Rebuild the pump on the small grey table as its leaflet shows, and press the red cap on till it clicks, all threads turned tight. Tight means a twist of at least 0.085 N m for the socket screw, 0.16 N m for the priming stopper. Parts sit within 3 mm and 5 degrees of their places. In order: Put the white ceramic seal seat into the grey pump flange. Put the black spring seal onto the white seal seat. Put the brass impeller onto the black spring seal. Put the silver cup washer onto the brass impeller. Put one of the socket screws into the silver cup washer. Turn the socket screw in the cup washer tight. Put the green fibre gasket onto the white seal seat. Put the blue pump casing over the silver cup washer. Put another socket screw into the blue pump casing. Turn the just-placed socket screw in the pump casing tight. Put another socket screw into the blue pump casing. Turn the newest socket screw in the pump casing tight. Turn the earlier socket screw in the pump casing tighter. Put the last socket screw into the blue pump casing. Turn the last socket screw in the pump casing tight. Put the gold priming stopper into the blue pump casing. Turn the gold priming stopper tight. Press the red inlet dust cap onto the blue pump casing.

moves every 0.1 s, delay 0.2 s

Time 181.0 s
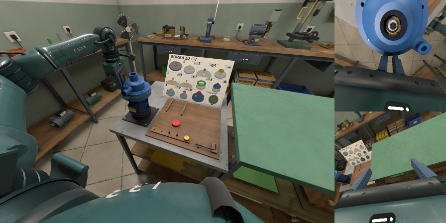C542 R634503231525550583592515463110e607544155 L442573374501600500518499402013e399531312 E520542

L502499498500449501486
L501500500500491500500
L499500502500535500500
L498500503500556500500
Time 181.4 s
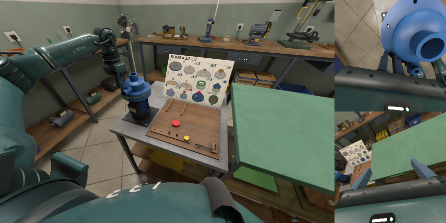C542 R635504231525550583592515463110e607544155 L442574373501600500581499441009e399531312 E520542

L498500504501559500500
L499500504501560499500e502499502
L500500504501560500500e502497501
L500500504501559500500e502498501
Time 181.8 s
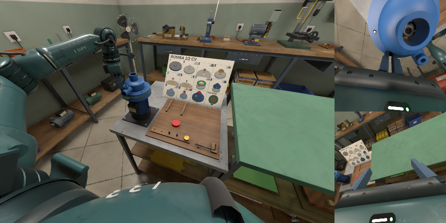C542 R634504231525550583592515463110e607544155 L442574374501600500524499403009e399531312 E520542

L501500504501555500500
L501500503500534500500
L500500502500512500500
hold
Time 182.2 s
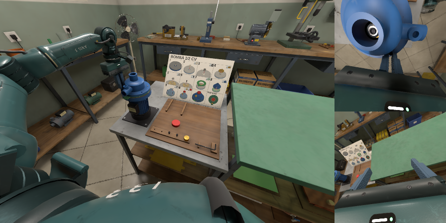C542 R634503231525550583592515463110e607544155 L442573375501600500441500420009e400530313 E520542

hold
L499500500501474500510
L498500498500449500505
L498500498500440500500
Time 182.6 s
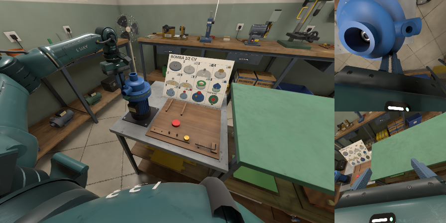C542 R635503231525550583592515463110e607544155 L442573375501600499435500424009e400531313 E520542

L499500497500439501500
L500500497500439501500e498497498
L501500497499440500500
L502500497499441500500
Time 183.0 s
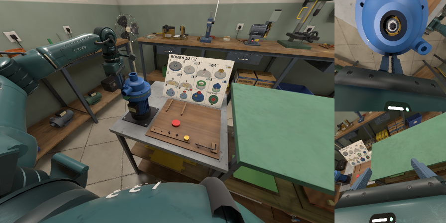C542 R634503231525550583592515463110e607544155 L442573374501600500507500400009e399531313 E520542

L502501498500450500486
L500500500500491500500
L498500502500535500500
L498500503501555500500e501499501
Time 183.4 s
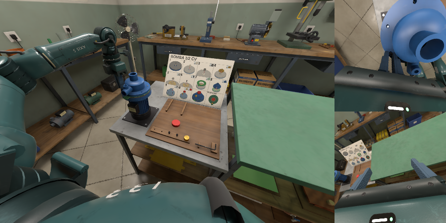C542 R635503231525550583592515463110e607544155 L443573373501600500580499440009e399530312 E520542

L498500504501559500500
L499500504501560500500
L499500504501558500500
L500500504501559500500e502497501
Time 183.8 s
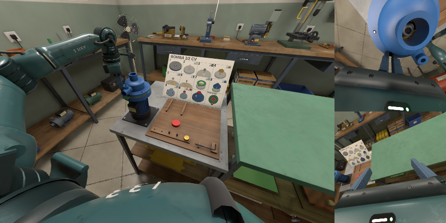C542 R635503231525550583592515463110e607544155 L442573374501600499523499403008e399531313 E520542

L500500504501550500510
L500500502500509500505
L499500499500465500500
L499500496500445500500
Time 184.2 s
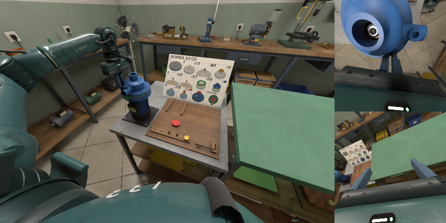C542 R634503231525550583592515463110e607544155 L442573376501600500442500419016e400530313 E520542

L500500496500441500500
L501500497499440500500
L501500497499441500500
L501500497499441500500e499497499
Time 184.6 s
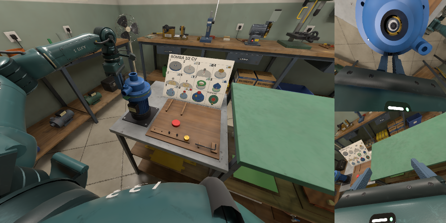C542 R635503231525550583592515463110e607544155 L442573374501600500519500402013e399531312 E520542

L502500497500449500486
L501500499500491500500
L498501502500536500500
L498501503500556500500
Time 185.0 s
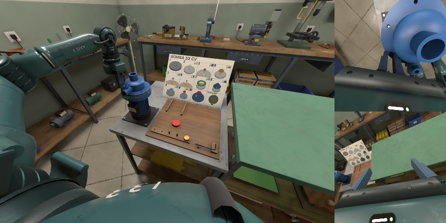C542 R634503231525550583592515463110e607544155 L443573373501600500581499441009e399530312 E520542

L498500504501559500500
L499500504501559500500e501498500
L499500504501559500500e501497500
L500500504501559500500
